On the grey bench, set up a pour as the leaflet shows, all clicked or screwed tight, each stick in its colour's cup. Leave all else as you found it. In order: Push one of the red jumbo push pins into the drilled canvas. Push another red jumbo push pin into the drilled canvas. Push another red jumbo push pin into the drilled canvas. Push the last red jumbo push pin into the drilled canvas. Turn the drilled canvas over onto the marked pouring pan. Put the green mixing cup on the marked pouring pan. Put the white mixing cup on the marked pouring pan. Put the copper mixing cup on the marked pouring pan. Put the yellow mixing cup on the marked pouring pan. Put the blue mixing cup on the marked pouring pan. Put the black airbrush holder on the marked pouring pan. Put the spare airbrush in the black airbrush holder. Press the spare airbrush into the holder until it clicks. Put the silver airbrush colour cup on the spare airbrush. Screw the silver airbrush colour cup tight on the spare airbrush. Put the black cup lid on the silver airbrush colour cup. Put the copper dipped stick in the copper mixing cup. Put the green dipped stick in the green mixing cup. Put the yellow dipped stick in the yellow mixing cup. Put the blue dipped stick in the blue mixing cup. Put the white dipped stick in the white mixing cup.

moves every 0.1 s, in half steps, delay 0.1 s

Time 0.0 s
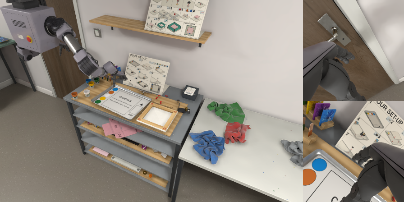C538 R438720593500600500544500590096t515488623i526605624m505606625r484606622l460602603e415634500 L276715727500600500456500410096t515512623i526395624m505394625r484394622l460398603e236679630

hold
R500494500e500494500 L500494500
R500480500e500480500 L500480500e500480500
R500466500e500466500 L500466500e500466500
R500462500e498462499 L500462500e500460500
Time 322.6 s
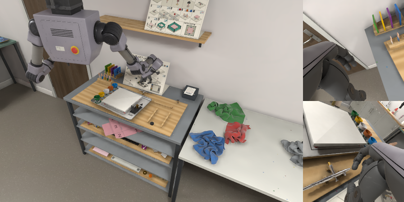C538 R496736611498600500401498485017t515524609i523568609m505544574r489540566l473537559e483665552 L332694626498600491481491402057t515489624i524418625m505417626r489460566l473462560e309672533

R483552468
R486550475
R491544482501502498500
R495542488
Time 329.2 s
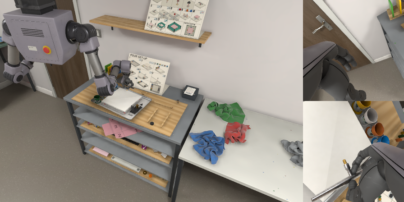C538 R466726581560580503425555536006t515531608i522559610m505545562r488543556l472540551e433675499 L295694625498600491481491402057t515489624i524418625m505417626r489460566l473462560e272672532

R513498466509522469500
R514498464508524468500
R513498466509524469500
R515498467509522469500
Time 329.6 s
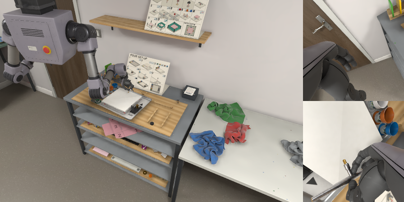C538 R469725575574567497442565549006t515531608i522559610m505545562r488543556l472540551e424675493 L295694625498600491481491402057t515489624i524418625m505417626r489460566l473462560e272672532

R516498465509522469500
R515498467508522468500
R515498467508524468500
R516500465509524469500
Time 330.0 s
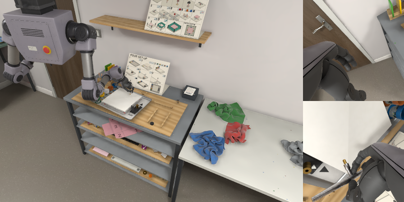C538 R473724567587548487469572562006t515531608i522559610m505545562r488543556l472540551e413674487 L295694625498600491481491402057t515489624i524418625m505417626r489460566l473462560e272672532

R518504464509524469500
R518510464509522469500
R517514466509522469500
R517518466509522469500
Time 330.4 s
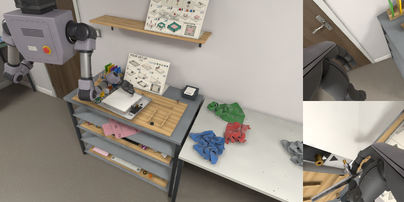C538 R476724560592532476493572569006t515531608i522559610m505545562r488543556l472540551e411673484 L295694625498600491481491402057t515489624i524418625m505417626r489460566l473462560e272672532

R520520465508524468500
R519522467508524471500
R517520471508520472500
R516518472508518475500
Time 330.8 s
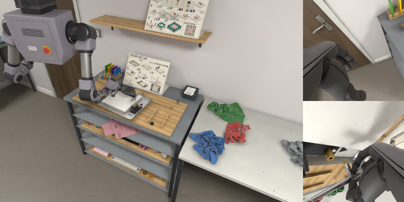C538 R480728553592515462519566573006t515531608i522559610m505545562r488543556l472540551e412673484 L295694625498600491481491402057t515489624i524418625m505417626r489460566l473462560e272672532

R515516476507516477500
R513514480505514482500
R508508488503508490500
R504502497502504496500
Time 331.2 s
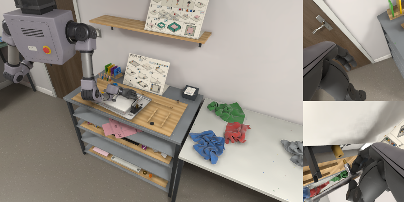C538 R483731548588503453537559572006t515531608i522559610m505545562r488543556l472540551e415674488 L295694625498600491481491402057t515489624i524418625m505417626r489460566l473462560e272672532

hold
hold
R498504499498504499500
R499510497497506496500
